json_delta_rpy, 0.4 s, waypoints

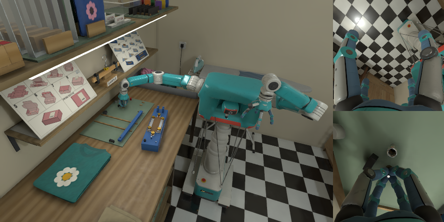R 152 -822 855, -1 -12 -99, 58 80 -10, 0, tips 0 -8 123, 8 0 123, 0 6 123, -6 0 123. L 399 131 1164, 1 0 -100, 0 -100 0, 126, tips 0 73 123, 73 0 123, 0 -73 123, -73 0 123. Base. Camera 1317 -78 1773, -78 -24 -58, -32 95 4

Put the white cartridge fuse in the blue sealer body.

{"right": {"position": {"x": 0.3, "y": 3.3, "z": 5.1}, "rotation": {"roll": -5.8, "pitch": -0.2, "yaw": 0.0}, "thumb": {"thumb_x": 0.0, "thumb_y": 13.1, "thumb_z": -8.3}, "index": {"index_x": -19.2, "index_y": 0.0, "index_z": -12.2}, "middle": {"middle_x": 0.0, "middle_y": -18.5, "middle_z": -12.7}, "ring": {"ring_x": 18.8, "ring_y": 0.0, "ring_z": -12.9}}, "left": {"position": {"x": -0.1, "y": 0.2, "z": 0.0}}}
